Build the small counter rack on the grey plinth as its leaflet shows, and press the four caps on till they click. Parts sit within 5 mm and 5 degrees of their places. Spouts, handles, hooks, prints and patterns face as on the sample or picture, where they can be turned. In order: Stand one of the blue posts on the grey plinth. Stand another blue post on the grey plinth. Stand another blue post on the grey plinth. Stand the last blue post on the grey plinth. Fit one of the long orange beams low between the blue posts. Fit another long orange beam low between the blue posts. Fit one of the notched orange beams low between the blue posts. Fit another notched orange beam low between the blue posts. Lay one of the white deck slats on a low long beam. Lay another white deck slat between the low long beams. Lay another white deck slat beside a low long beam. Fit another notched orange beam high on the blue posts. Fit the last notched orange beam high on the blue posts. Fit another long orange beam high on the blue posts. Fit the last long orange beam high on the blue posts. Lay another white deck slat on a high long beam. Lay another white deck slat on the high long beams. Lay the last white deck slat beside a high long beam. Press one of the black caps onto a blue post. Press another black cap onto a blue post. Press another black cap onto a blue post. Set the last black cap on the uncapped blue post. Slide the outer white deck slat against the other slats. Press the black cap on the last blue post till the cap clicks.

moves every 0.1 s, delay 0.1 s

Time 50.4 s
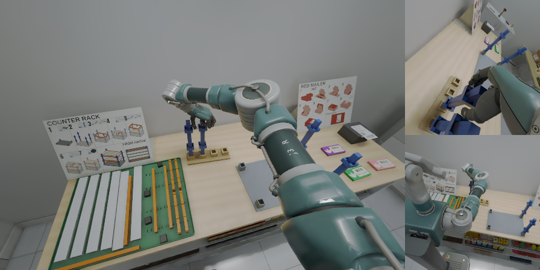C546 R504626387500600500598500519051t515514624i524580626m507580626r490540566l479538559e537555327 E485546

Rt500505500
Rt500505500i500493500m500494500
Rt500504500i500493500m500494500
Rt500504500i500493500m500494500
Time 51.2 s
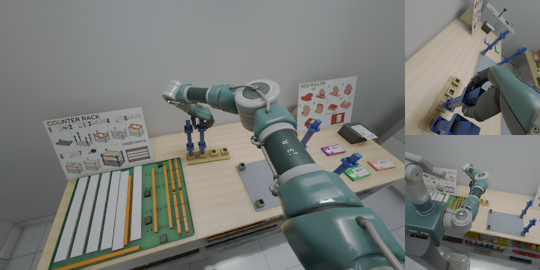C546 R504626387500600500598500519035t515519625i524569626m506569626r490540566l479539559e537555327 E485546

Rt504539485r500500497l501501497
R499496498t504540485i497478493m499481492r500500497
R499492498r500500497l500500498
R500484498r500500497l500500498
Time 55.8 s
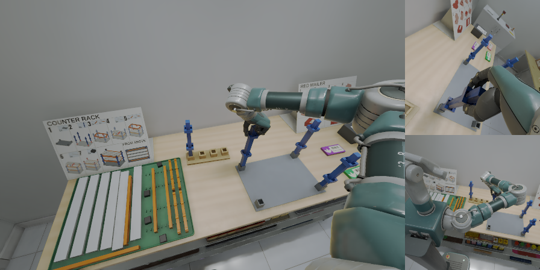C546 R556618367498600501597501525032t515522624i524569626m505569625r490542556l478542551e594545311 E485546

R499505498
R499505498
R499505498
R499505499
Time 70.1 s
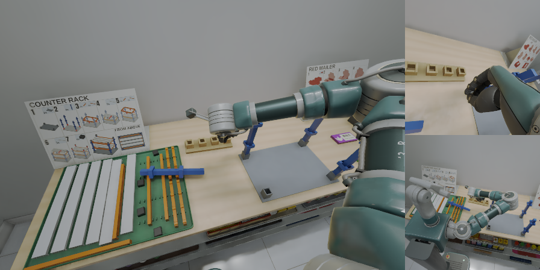C546 R524616355499600500540501592000t516545622i525553626m505551625r490542560l478540555e589536313 E485546

R499513499m501500500e501516499
Ri499498499e502510498
hold
Rt500501500
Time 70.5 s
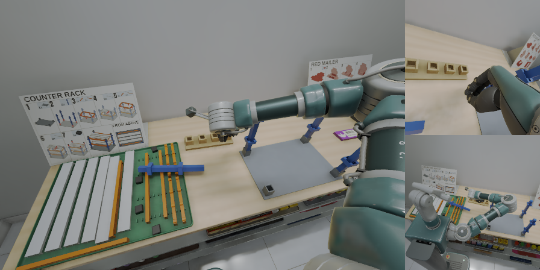C546 R524614355499600500540501592000t515545622i524552626m505551625r490542560l478540555e589537312 E485546

hold
hold
E498500
E485503
E465506
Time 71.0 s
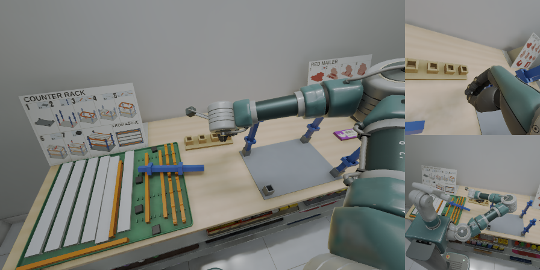C546 R522615355499600500539501592000t515545622i524552626m505552625r490542560l478540555e588537313 E485546

E451509
E455508
Rm500499499
hold
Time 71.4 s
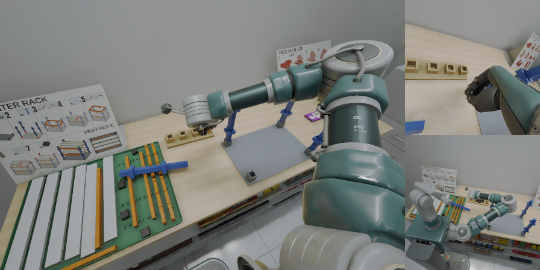C548 R502614356499600500523501597000t515545622i524552626m505552625r490542560l478540555e574536326 E475548

hold
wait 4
R499500498
R498501497499500501500
R496503494497501502500
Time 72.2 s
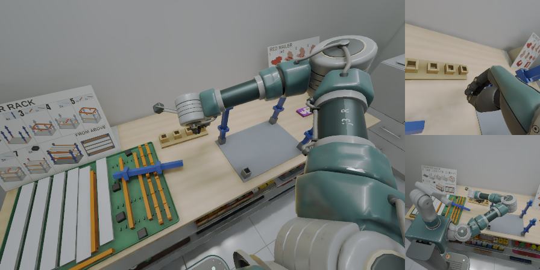C548 R498614356499600500520501598000t515545622i524552626m505551625r490542560l478540555e571536328 E474548

R494505491495503504500
R491506488493505506500e499499500
R489508485491506508500e498498500
R486508482489508510500e497500501
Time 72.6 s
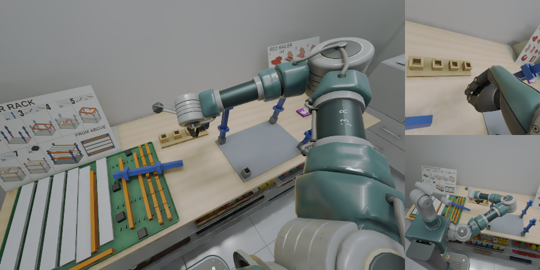C548 R495616352492599492525510596000t515545622i524552626m505551625r490542560l478540555e570536328 E474548

R484509479486510511500e496503502
R481509476484512512500e496502502
R478508473483514514500e495502502
R476506470481516515500e496500501
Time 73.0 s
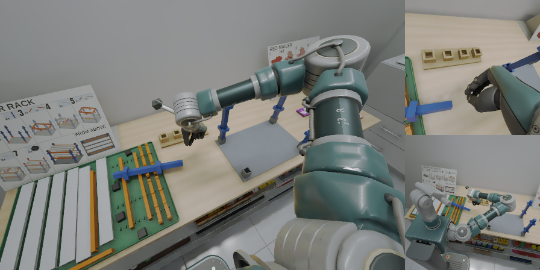C548 R489619345477594477534530589000t515545622i524552626m505551625r490542560l478540555e568536329 E474548

R473503469478519515500e495501502
R471500468476522515500e495502502
R467496469474524515500e494503503
R466494470472527515500e492504503
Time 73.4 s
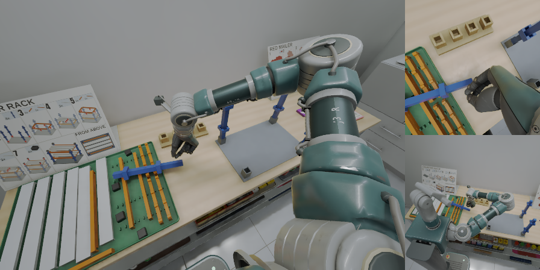C548 R475619330446574460546566560000t515545622i524552626m505551625r490542560l478540555e565537330 E474548

R464489473470530514500e492504503
R463486475469533513500e493505503
R461482480467535512500e492505503
R461479486465537510500e492505503
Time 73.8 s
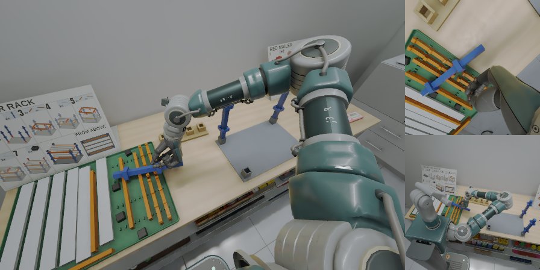C548 R459614320418545465546589505000t515545622i524552626m505551625r490542560l478540555e561538332 E474548

R461478493463538508500e491504503
R463478499461540507500e491506503
R465480506460541506500e492507503
R468482511458542504500e491507503
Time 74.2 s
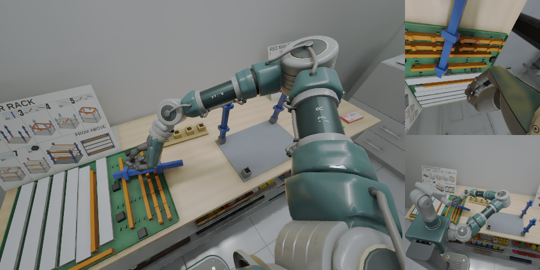C548 R445605320404526493526581447000t515545622i524552626m505551625r490542560l478540555e558538333 E474548

R471485517457542502500e491507503
R474489521456543501500e490508503
R479495524456543500500e491506502
R484500525456543499500
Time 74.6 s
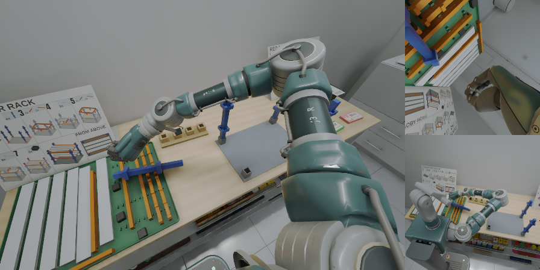C548 R433600330414535538471527408000t515545622i524552626m505551625r490542560l478540555e552540334 E474548

R489505526456542498500
R492509525457542498500
R496514524458542497500
R498516522460541496500
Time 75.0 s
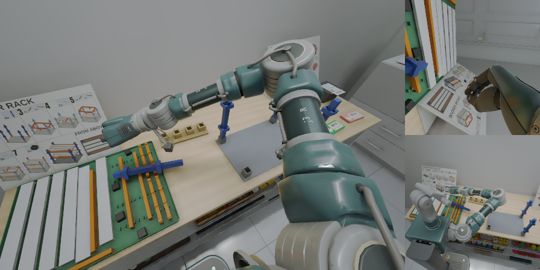C548 R430602340440563550427484433000t515545622i524552626m505551625r490542560l478540555e549541334 E474548

R501516520463541495500
R503517516466541494500e484503502
R506517511468541493500e484501501
R508518506470539492500
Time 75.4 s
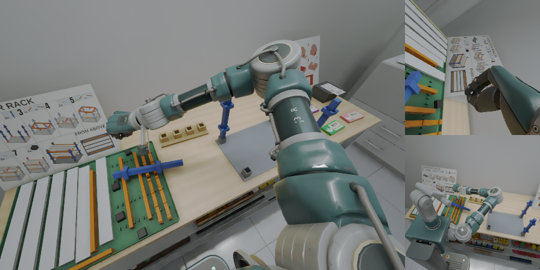C548 R432611349472590534404471498000t515545622i524552626m505551625r490542560l478540555e543541335 E474548

R510517501473537492500
R511515496475535491500i499497499
R512514490477533490500e483497499
R513512488479530490500e485497499
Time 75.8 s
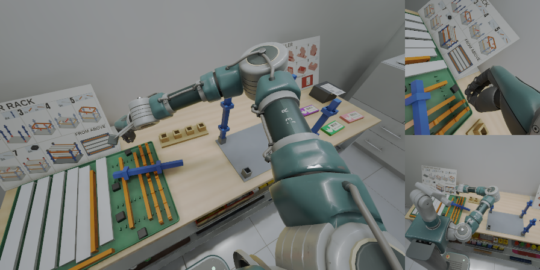C548 R437618349494600505417492556000t515545622i524552626m505551625r490542560l478540555e537542335 E474548

R512510485482527490500i499498499e486499499
R512509483483525490500e487500499
R511506483486522490500e486498498
R510503484488518490500
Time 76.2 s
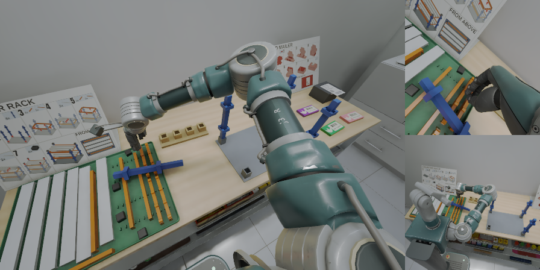C548 R443623342504597478447521582000t515545622i524552626m505551625r490542560l478540555e532541334 E474548

R509502484489515491500
R507501486491513493500
R506501487493510494500
R504500490495508495500
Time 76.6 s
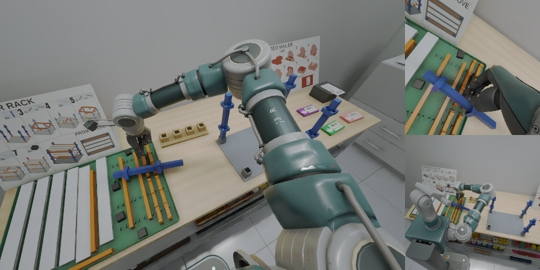C548 R447624335509591460472541587000t515545622i524552625m505551625r490542560l478540555e528540334 E474548

R502500493497505497500
R501500496498503498500
hold
hold
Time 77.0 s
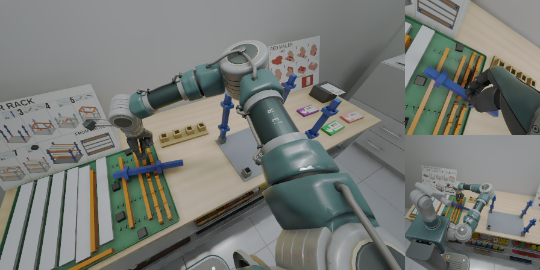C548 R448624333510589456480545587000t515545622i524552625m505551625r490542560l478540555e527540334 E474548

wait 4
Rt500500499
hold
hold
hold
R500504499t500499501i500499500m500501500r500500501
R500509499501499500500t500492502i501506501m500507501r500500502l500500501
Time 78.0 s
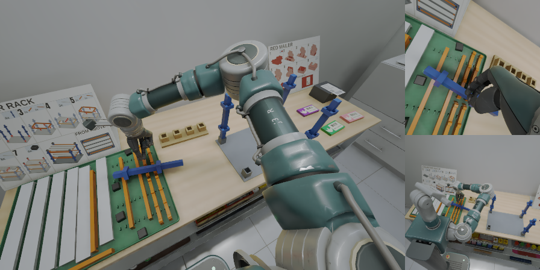C548 R448624333510589455480546587000t515544622i524552625m505551625r490542560l478540555e527541334 E474548

R500516499t499482502i501513501m500515501r500499505l500500502
R500520499t500479501i500518500m500518501e497510501
R500519499t500485500r500499503l500500502e497510501
R499512499500499500500t500493500e497505500
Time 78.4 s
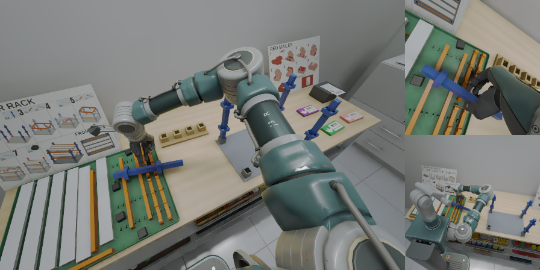C548 R449632333510589456479545587031t515524624i524569626m505570626r490540565l478540557e526545334 E474548

R499506499m501502500r500500501l501499503
hold
Rt500501501l500499501
hold
hold
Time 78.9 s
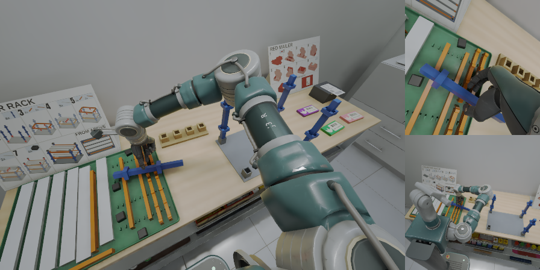C548 R449633333511589456479545587034t515522625i524571626m506572626r491540566l478539559e525545334 E474548

R502502499500501499500
R504504499l501500500
R503509499500501499500
R501513499500501499500
R500514498
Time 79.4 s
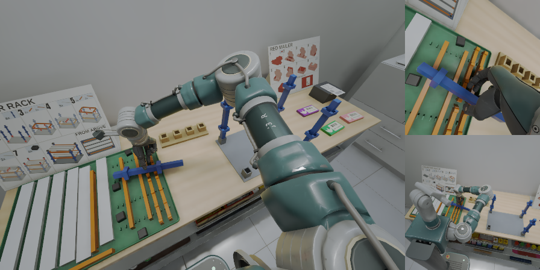C548 R450636333511589456480546587034t515523625i524571626m506572626r491540566l479539559e525547334 E474548

R500511498
R500507498
hold
hold
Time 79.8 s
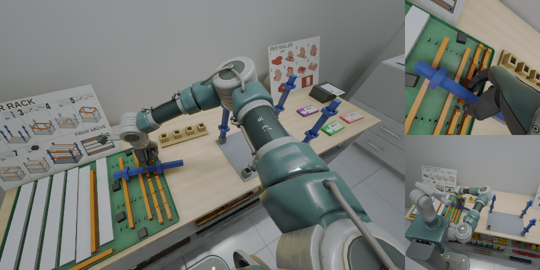C548 R450640333512589456481546587034t515523625i524571626m506571626r491540566l479539559e524549334 E474548

Rt500504500i499496500m500497500
Rt500506500i499493500m500494500
Rt500506500
Rt500506500i500493500m500494500
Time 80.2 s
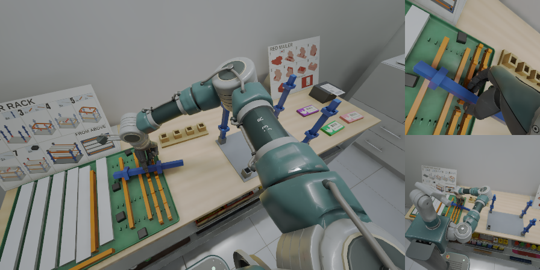C548 R450640333512589456481546587027t515526625i524568626m506568626r491540566l479539559e524549334 E474548

Rt500505500i500493500m500494500
Rt500505500i500493500m500494500
Rt500507498i500495498m500496498
R500499499t502523492i498489496m499491495r499500498l500500498
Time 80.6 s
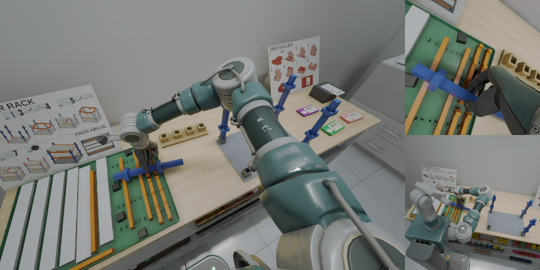C548 R450640333512589456481546587017t515530625i524561627m507562626r491540566l479539559e524549334 E474548

Rt505536483i497484492m499485491r500500497
Rt506539481i496481492m499482491r500500497l501500497
Ri497479491m499481491r500500497
R499497499r500500497l501500498
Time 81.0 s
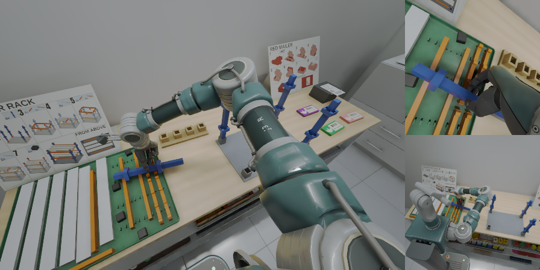C548 R450640333512589456481546587014t515533624i523561626m507562625r490540563l479539557e524549334 E474548

R499494499t505537481r500500497l500500498
R499487499r500500497l500500498
R500481498
R500476498t507538481m496480490r500501497l500501498
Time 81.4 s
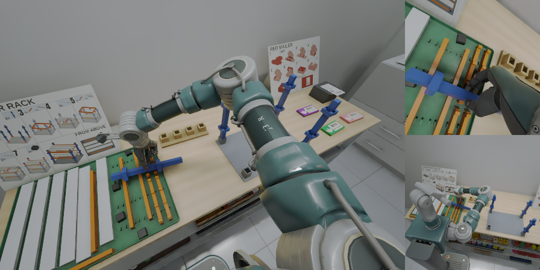C548 R450638333512589456481546587013t514533624i528559625m509562626r490540560l479539554e525548334 E474548

R500476498e503486499
R500483499
Rt508538481r499501499l500501499
hold
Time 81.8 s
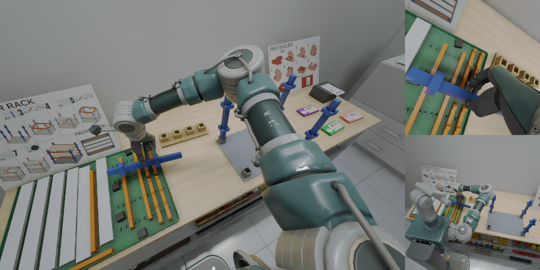C548 R450629333511589456481546587013t514532624i528559625m507562626r491541557l479540552e526542334 E474548

hold
Rt508538480r500501499l500501499e497495499
Re492483496
Re488477494
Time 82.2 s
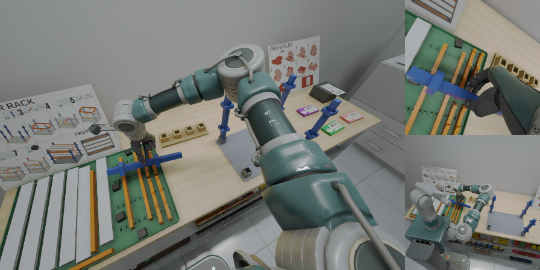C548 R450629333512589455481546587013t514532624i528559625m507562626r490542556l478541551e526542333 E474548

Re485475492
Rt509538481i492480491r500501500e484474490
Re487479491
hold
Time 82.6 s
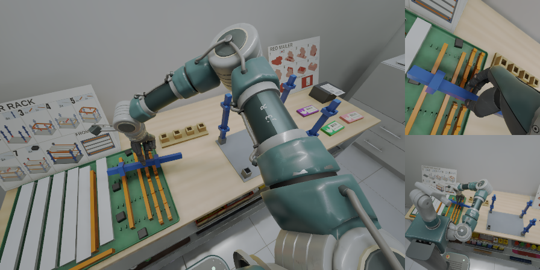C548 R450629333511589455481546587013t515532624i524560625m506561625r490543556l478542551e521532330 E474548

Rt504538480i501478491m500486492
Rt498537481i503477491m500489494
hold
Rt494536482i499474490
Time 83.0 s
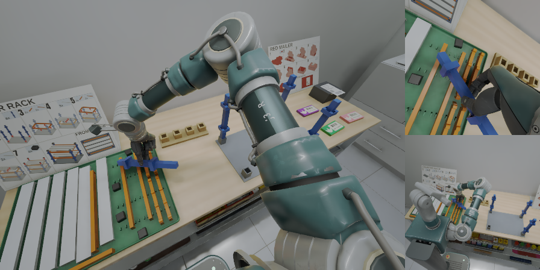C548 R450629333511589456481546587012t524534624i522563626m505557624r490543556l478542551e519529329 E474548

R504499499t495531486i498479492m500489494
R514499500t496527489i497481493m500489494e517507506
R526498501t499524490i496484494e532512510
R536498502t501522491i496485494m500488494e543516511
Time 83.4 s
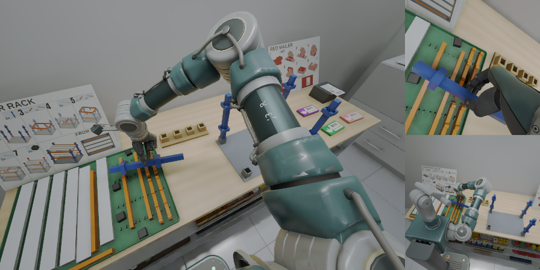C548 R454629334511589456481546587014t515533624i525561626m506562626r490543556l478542551e526531331 E474548

R539498503t502521492i497487495m500488495e547517509
R538498502t502521493i498488496m500490496e543512505
R532498502t501520493
R524498501i498489496m499491496
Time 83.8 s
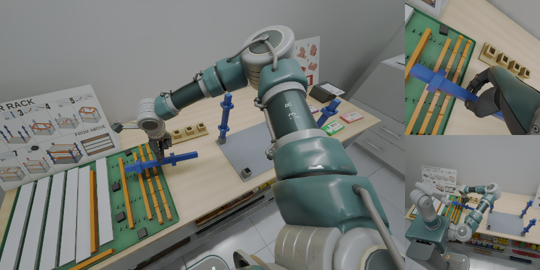C548 R469628335511589455481546587014t515532624i524560626m507562625r490543556l478542551e543535333 E474548

R515499500t502519493
Rt502519494i498490496
R501499499
Ri499490497
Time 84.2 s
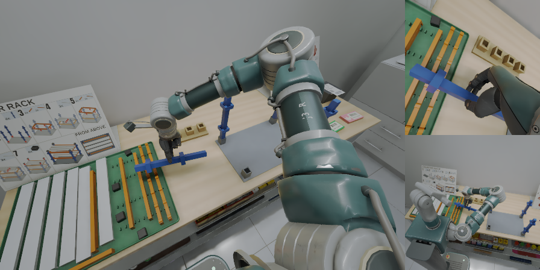C548 R474628336511589455481546587015t514531624i523560625m506562625r490543556l478542551e547535333 E474548

Rt502519494
R502499499
R506498498500500502500
R514495498500500506500
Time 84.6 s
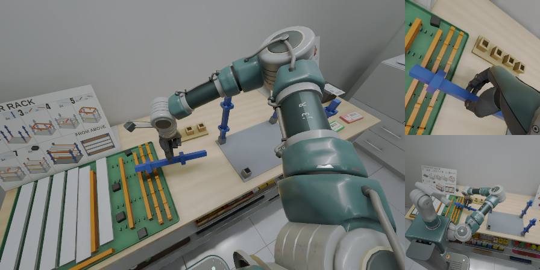C548 R475628336511589455481546587015t514531624i524560626m506562625r490543556l478542551e549535333 E474548

R522492497500501511500e550511493
R530490497500501515500e565518487
R534490496499501517500
R534488497499501518500
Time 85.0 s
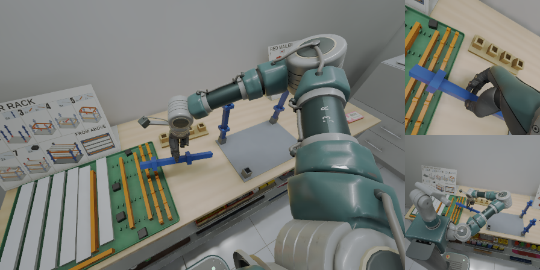C548 R482625335499589455476543587015t514531624i524560626m506562625r490543556l478542551e565538331 E474548

R533489498499501518500
R532489499499502518500
R531489499499502518500t503519494
R531487498498502518500
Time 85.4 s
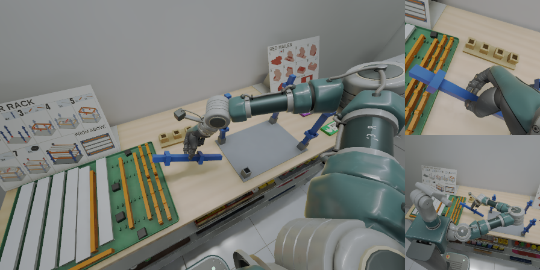C548 R496621335472584454466536587015t514531624i524560626m506562625r490543556l478542551e597547314 E474548

R532486498498501518500
R533484498498501517500
R534482498497501517500
R535482497497501518500
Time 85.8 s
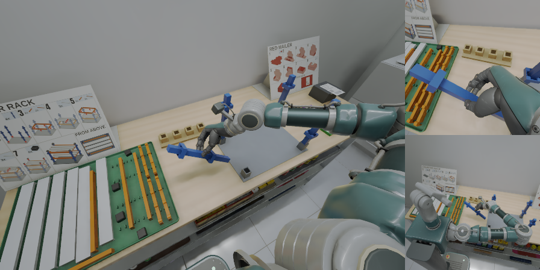C548 R508614334452573452459530586015t515531624i524560626m506562625r490543556l478542551e613555294 E474548

R537482497497502518500e522520450
R537483496497502518500e518523451
R535483496497501518500
R533485495496501518500
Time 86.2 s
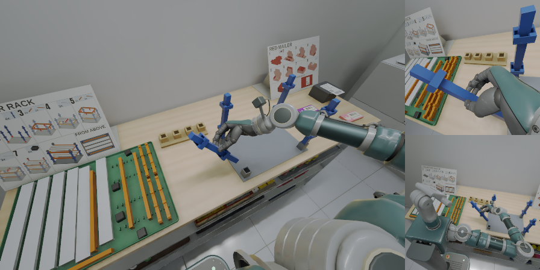C548 R522606334433556450455523586015t515531624i524560626m506562625r490543556l478542551e621563275 E474548

R532487495496502517500
R532490495495503517500
R532494496495503518500e498529472
R532498497495503518500e495531477
